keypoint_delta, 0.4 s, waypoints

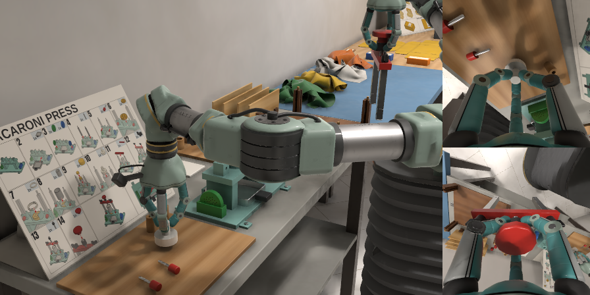R 416 283 1436, 0 100 0, -60 0 -80, 20, tips 0 -19 146, 16 8 145, -16 8 145. L -114 553 989, 0 100 0, -87 0 50, 12, tips 0 13 146, 13 -8 146, -12 -7 146. Base. Camera 620, 0 37 93, 100 0 0

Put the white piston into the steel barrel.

R501498500507499511491499489t502538472i461473459m536475465 L563393599519499507498499519t500488494i486509492m512508492 B500500500
